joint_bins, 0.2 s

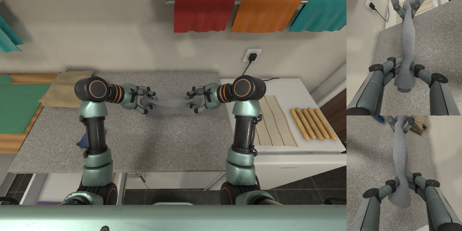R joints 13 -8 119 31 -101 4, 519 -69 346, 39 61 -69, 87 0 49, 8, tips 0 -15 145, 12 9 148, -12 13 147. L joints 12 -3 119 35 -100 6, 518 85 346, 39 -61 -69, -87 0 -49, 9, tips 0 17 145, 12 -8 148, -12 -9 147. Torso joints 840. Base. Head 0 56. Camera 125 0 829, 56 0 -83, 0 -100 0

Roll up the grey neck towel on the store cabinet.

125 131 138 135 128 128 0 128 128 128 128 128 128 128 128 128 124 130 139 132 129 130 0 128 128 128 128 128 128 128 128 128 128 128 128 128 128 128
